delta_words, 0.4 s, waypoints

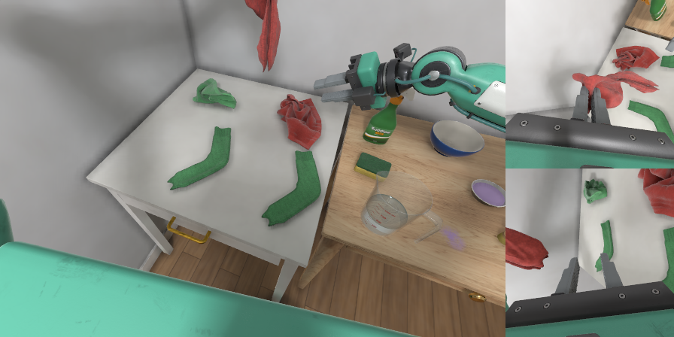R 163 324 475, -73 50 46, 58 81 4, 34. L -2 52 524, 33 65 68, 2 71 -70, 6. Base. Head 12 52. Camera 1374, 0 79 61, 100 0 0

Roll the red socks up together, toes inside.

R down 1 tipaway 0 L up 42 tipaway 13 cw 14 tipleft 8 close 1 B500500500 E500498
